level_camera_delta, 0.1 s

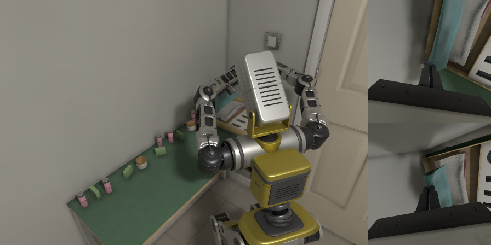R 275 692 1437, -45 79 42, 57 62 -54, 5. L 154 692 1303, -45 79 42, 57 62 -54, 4. Base. Camera 886, -3 56 83, 100 6 0

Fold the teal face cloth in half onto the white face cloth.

R486508522507499506499 L491509518507499506496 B500500500
